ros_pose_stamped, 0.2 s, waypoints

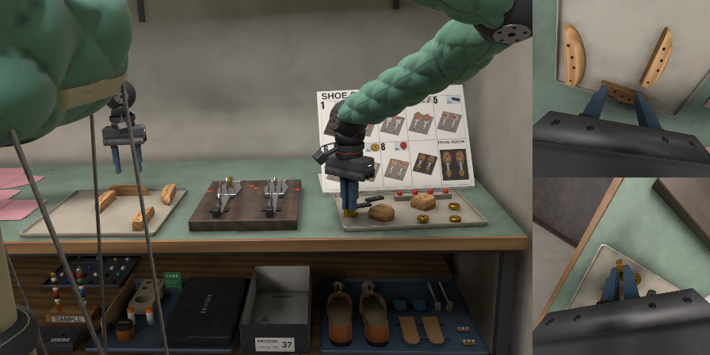R 718 -302 50, 0 0 -100, 38 92 0, 9. L 745 341 92, 0 0 -100, -39 92 0, 48. Base. Camera -509 -623 507, 88 38 -29, 38 -92 -5
right_pose: {position: {x: 0.7184, y: -0.3022, z: 0.0497}, orientation: {x: 0.196, y: 0.981, z: 0.001, w: 0.001}}
right_gripper: {position: 0.0091}
left_pose: {position: {x: 0.7449, y: 0.3406, z: 0.0921}, orientation: {x: -0.199, y: 0.980, z: -0.001, w: 0.000}}
left_gripper: {position: 0.0483}
base: {forward: 0.0000, left: 0.0000, turn_left: 0.000}

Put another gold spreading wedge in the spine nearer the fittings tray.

right_pose: {position: {x: 0.7237, y: -0.2891, z: 0.0897}, orientation: {x: 0.276, y: 0.961, z: 0.001, w: 0.000}}
right_gripper: {position: 0.0004}
left_pose: {position: {x: 0.7444, y: 0.3406, z: 0.0927}, orientation: {x: -0.195, y: 0.981, z: 0.000, w: 0.001}}
base: {forward: 0.0000, left: -0.0003, turn_left: 0.000}
